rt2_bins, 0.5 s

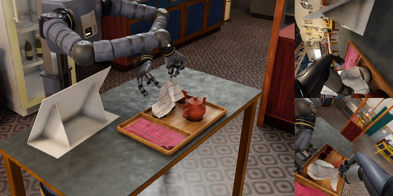R 592 -93 1056, 0 0 -100, 30 95 0, 0, tips 16 41 123, 26 50 126, 6 53 123, -10 43 56, -22 42 51. L 467 -32 930, 66 -20 -72, 29 96 0, 86, tips 14 4 124, 24 -97 125, 7 -97 126, -10 -40 66, -21 -39 59. Base. Camera 1073 -1495 1710, -35 81 -46, 92 40 0

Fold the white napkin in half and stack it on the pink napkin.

0 128 128 128 128 128 128 255 128 128 128 128 128 128 128 128 128 128 128 128 128 128 128 135 133 122 126 118 128 28 128 128 128 128 128 128 128 128 128 128 128 128 128 128 128 128 128 128
